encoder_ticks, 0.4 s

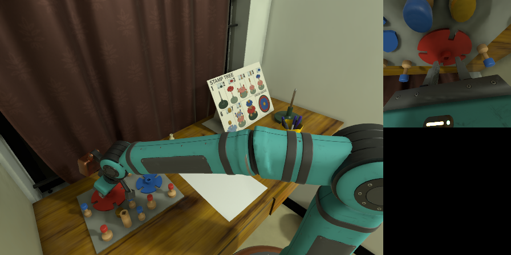R joints -18 -7 115 -6 40 10, 661 183 43, 52 10 -85, -20 98 0, 39. Camera 119 359 617, 52 -64 -56, -79 -61 -4
1841,1970,3360,1984,2503,2164,39

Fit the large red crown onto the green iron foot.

1842,1977,3371,1983,2484,2166,39
